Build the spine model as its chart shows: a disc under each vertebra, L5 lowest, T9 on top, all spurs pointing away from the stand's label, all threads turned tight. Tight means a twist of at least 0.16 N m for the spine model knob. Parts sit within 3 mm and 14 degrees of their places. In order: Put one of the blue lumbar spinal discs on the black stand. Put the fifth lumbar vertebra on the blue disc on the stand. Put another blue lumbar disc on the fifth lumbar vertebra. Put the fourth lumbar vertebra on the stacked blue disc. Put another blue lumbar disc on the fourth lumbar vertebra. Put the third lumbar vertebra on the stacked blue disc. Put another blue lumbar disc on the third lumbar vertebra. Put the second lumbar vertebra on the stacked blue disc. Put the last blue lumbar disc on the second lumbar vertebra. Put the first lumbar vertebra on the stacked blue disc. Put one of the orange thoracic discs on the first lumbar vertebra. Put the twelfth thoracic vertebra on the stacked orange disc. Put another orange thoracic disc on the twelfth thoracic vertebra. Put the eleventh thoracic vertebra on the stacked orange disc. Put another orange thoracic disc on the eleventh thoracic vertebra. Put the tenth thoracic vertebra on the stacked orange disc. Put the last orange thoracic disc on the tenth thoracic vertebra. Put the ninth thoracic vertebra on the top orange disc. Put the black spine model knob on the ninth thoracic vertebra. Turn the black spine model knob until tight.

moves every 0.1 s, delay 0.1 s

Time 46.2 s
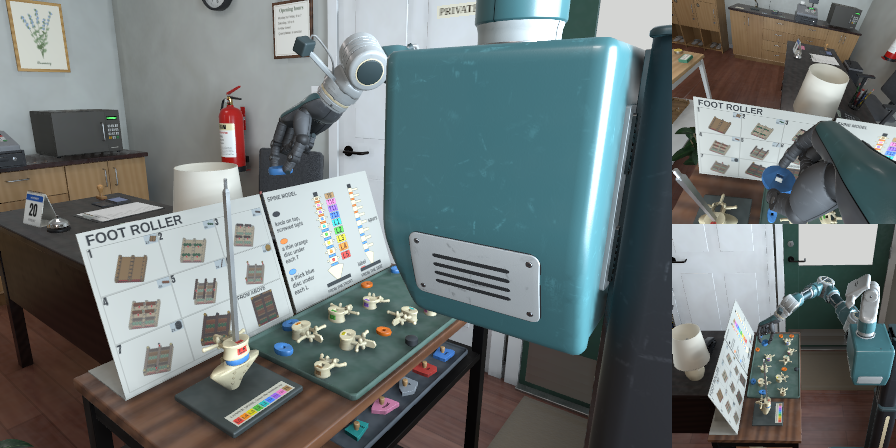C517 R469533453467590472435500576016t515525624i515567625m506545562r490543556l478541551e577503474

R478490465500486500500
R484494474500490500500
R491497484499494501500e491497500
R497498492
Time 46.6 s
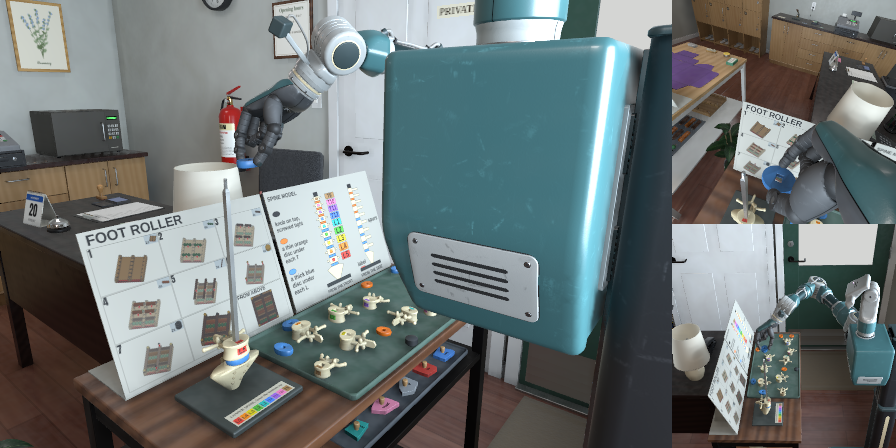C517 R460530442473590467423500564016t515525624i515567625m506545562r490543556l478541551e568501475

hold
hold
hold
hold
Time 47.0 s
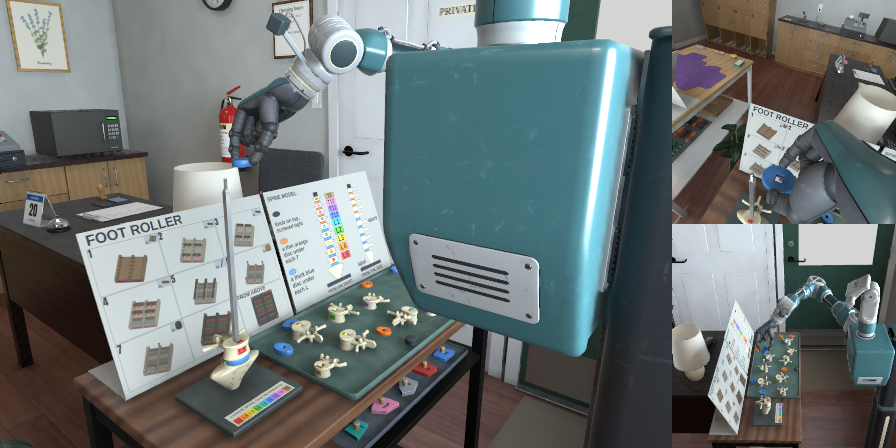C517 R460530440472590465422500562016t515525624i515567625m506545562r490543556l478541551e568500475

hold
R500501499
hold
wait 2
R496500492
